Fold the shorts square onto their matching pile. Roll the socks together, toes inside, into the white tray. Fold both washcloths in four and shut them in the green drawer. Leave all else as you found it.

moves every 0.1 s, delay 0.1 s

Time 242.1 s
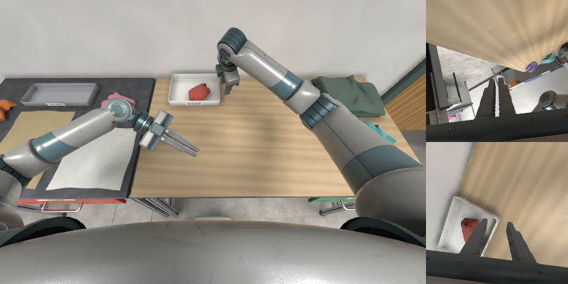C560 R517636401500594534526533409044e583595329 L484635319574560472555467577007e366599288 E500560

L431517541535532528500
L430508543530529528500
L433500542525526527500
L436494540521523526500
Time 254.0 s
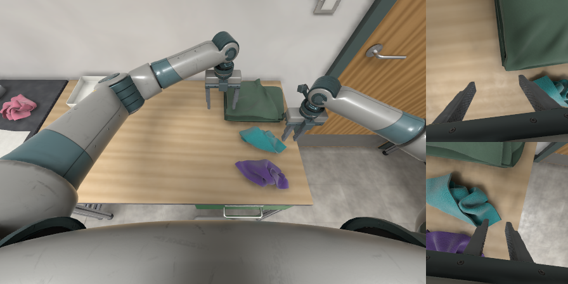C560 R583657344500600500600500499038e646588287 L517645380499600499600501499097e444583337 E500560

R494514497 L542509511
R495514497 L537510509
R496515497 L530511506
R496515497 L524511503501500499503
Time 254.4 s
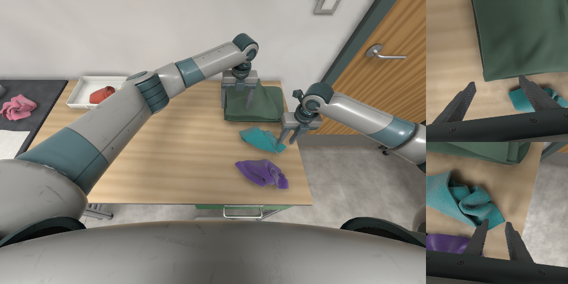C560 R581662344500600500600500499038e644591287 L530648384499600499600501499097e460582336 E500560

R496514498 L519514501e525498495
R497513499 L516516500
R498512498 L512517499
R499511498 L508517499
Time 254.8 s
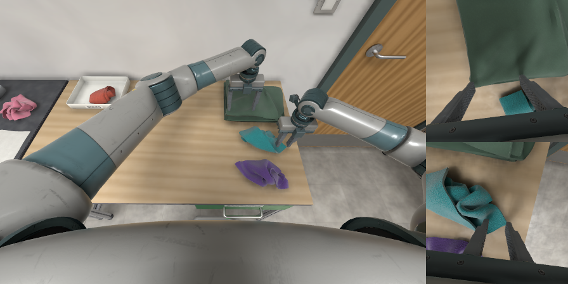C560 R580667343500600500600500499038e643593286 L537654384500600499600500499100e468582334 E500560

R499509499 L504516498
R499507499 L501515499
R499506499 L499514499
R499506499 L499513499501500500497
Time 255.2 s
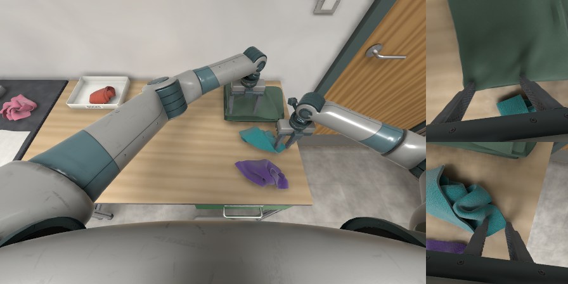C560 R580671343500600500600500499038e642595286 L538660384500600499600500499100e470584333 E500560

R499506499 L500511498501500500509
R499505499 L500510498
R499503499 L499507499
R499502499 L499506499
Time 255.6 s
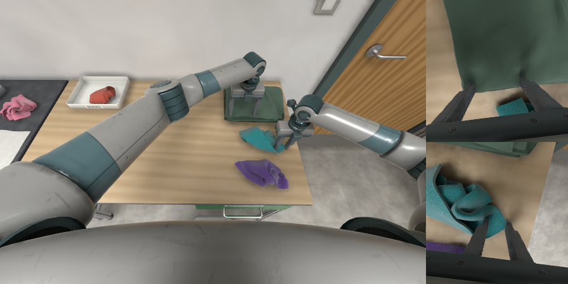C560 R580672343500600500600500499038e642595286 L538663385500600500600500499099e471585332 E500560

hold
hold
hold
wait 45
R498502499500500500493 L498501499
